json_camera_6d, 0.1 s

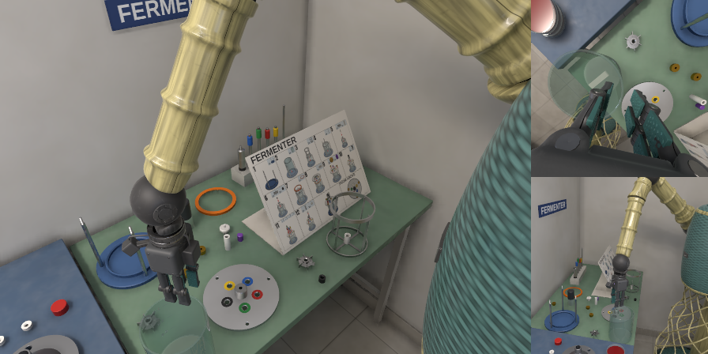R -167 220 707, 2 80 60, 24 -58 78, 32. Base. Camera 784, -2 -80 -59
{"arm": {"position": [-0.167, 0.220, 0.707], "rotation": [-0.971, -0.128, 0.203, 0.239, -0.585, 0.775], "gripper": 0.032}, "base": [0.000, 0.000, 0.000]}

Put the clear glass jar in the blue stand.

{"arm": {"position": [-0.162, 0.236, 0.719], "rotation": [-0.971, -0.127, 0.203, 0.239, -0.585, 0.775], "gripper": 0.024}, "base": [0.000, 0.000, 0.000]}
